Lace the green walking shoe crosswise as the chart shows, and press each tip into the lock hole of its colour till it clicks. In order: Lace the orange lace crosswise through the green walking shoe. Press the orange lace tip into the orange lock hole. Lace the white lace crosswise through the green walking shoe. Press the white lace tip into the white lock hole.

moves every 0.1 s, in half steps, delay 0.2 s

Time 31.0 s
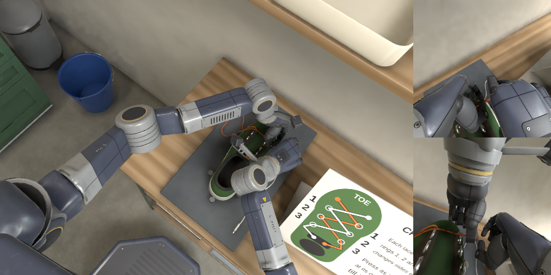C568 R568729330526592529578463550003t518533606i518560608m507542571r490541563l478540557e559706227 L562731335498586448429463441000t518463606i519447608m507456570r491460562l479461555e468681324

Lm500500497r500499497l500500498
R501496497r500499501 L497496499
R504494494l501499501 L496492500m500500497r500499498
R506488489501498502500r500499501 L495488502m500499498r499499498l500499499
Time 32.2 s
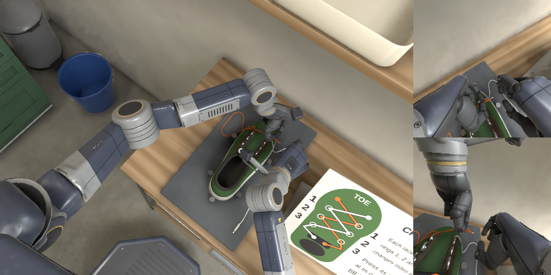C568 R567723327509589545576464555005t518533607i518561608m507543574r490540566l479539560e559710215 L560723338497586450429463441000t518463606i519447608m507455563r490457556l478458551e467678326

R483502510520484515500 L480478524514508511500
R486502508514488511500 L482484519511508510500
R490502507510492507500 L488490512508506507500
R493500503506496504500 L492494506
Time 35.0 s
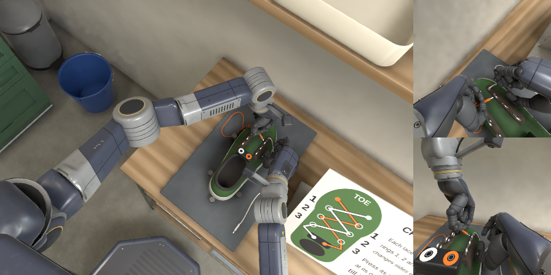C568 R560730333487577562571463560005t518533607i518561608m507543574r490540566l479539560e553716207 L551730344476590464423459450000t518463606i519447608m507455563r490457556l478458551e468676326

R497498499494498507500 L498498496
R498498501488496512500 L498498495503498501500
R498498505482494519500e555450525 L497498493506492504500
R497500508476492524500 L497498493506486504500
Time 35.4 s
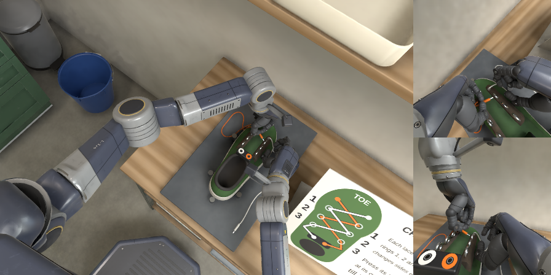C568 R560730333482579559572469563005t518533607i518561608m507543574r490540566l479539560e556714208 L551730343476590464424460449000t518463606i519447608m507455563r490457556l478458551e468676326

R497500508472492526500 L498498490506478504500
R493500510473492528500 L497500488504472505500
R493498508478492523500 L500500485503478503500
R494500505483494516500 L502500486501486502500
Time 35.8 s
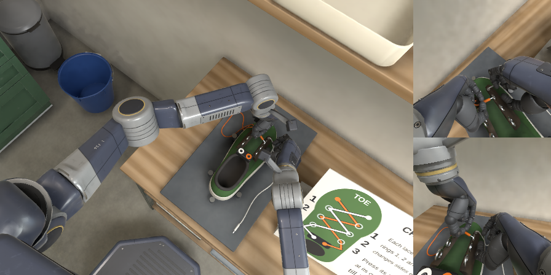C568 R559731334466583544572493569005t518533607i518561608m507543574r490540566l479539560e565704214 L551730342478591465432460438000t518463606i519447608m507455563r490457556l478458551e467676327

R493502503487494515500 L505500487500492500500
R495502502488496512500t500504500i500496500 L508500488
R495500502491498509500t500505500i500495500 L506502489
R496500500494498505500i500495500 L503500492
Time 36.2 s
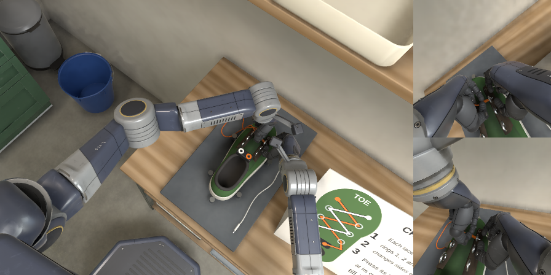C568 R557732335453583531568511572004t518533607i518561608m507543574r490540566l479539560e569697220 L552730339481591463439460432000t518463606i519447608m507455563r490457556l478458551e468677326

R496500500497498503500i501495500
Rt500496500i501495500
R497498499t500497499i500499499
Rt500501498i500497498m500500499r500500499l500500499
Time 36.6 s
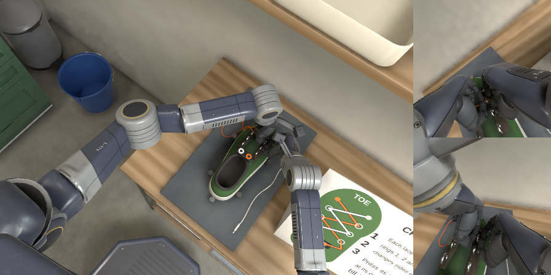C568 R557732335449582527566517573000t517537607i519555608m507543574r490540566l479539560e569695223 L553730338480591463439460432000t518463606i519447608m507455563r490457556l478458551e469677325

Rt501505498i501496498m500500497r500500497l501500497
Rt501505498i501496498
Rt500500501i500501501m499500501r500500501l500500501 Lt500495497i501504498
Rt500502499i500498499m500500501r500500501l500500501
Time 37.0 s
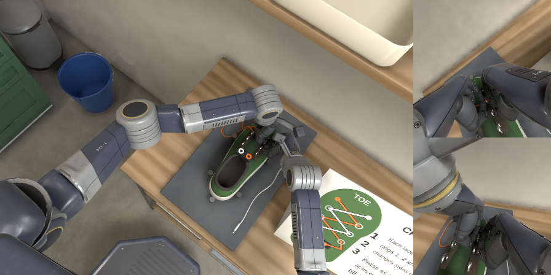C568 R557732335449582527566517573000t518536606i519552607m507543572r490540564l479539558e569695223 L553730338480591463439460432000t518463606i519447608m507455563r490457556l478458551e469677325

Rt500504498i500497498m500500497r500501498l500501498
Rm500500497r500500497
Ri501496498m500500497r500500497
Rm500500497r500500497l501501498 Lt500496498
